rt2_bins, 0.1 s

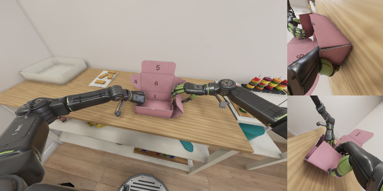R 528 -137 98, 14 51 -85, 2 85 52, 63, tips 15 8 124, 21 86 125, 4 86 125, -12 87 122, -27 88 110. L 552 103 22, 69 10 -72, -1 99 12, 7, tips 15 -36 123, 21 -57 125, 4 -57 125, -13 -55 122, -28 -57 109. Base. Head 8 43. Camera 102 9 495, 72 10 -68, 14 -99 0

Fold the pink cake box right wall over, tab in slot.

0 128 114 128 126 128 128 121 127 132 128 128 125 128 128 126 128 128 127 128 128 127 128 128 128 128 127 127 128 254 128 128 128 128 128 128 128 128 128 128 128 128 128 128 128 128 128 128 128 128
